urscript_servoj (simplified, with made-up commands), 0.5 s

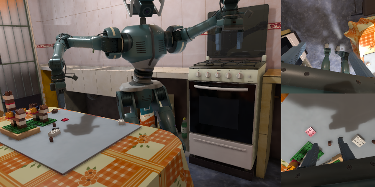R joints 79 134 -105 125 -98 67 73, 116 -531 129, -1 -1 -100, 99 14 -1, 49. L joints 116 37 -101 81 -71 98 -137, 515 213 373, 0 0 -100, 0 -100 0, 110. Torso joints 391. Base. Camera 1267 -522 411, -91 35 -23, 37 93 -6
right: servoj([1.3856, 2.3459, -1.8407, 2.1742, -1.7119, 1.1724, 1.2753])
right: rq_move(141)
left: servoj([2.0203, 0.6487, -1.7680, 1.4087, -1.2320, 1.7068, -2.3940])
left: rq_move(0)
set_torso([0.391])
set_base([0.000, 0.000, 0.0000])

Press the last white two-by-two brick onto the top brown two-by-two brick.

right: servoj([1.3803, 2.1367, -1.8947, 2.3300, -1.8527, 1.1591, 1.2796])
